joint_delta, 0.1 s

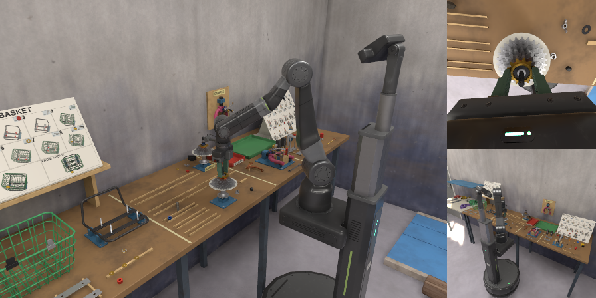R joints -44 23 97 0 59 -146, 401 241 151, 0 1 -100, 17 -99 0, 39. Torso joints 445. Base. Camera -481 1251 812, 61 -70 -38, -76 -65 -1

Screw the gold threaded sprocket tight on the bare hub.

R501502497502505668488 B500500500
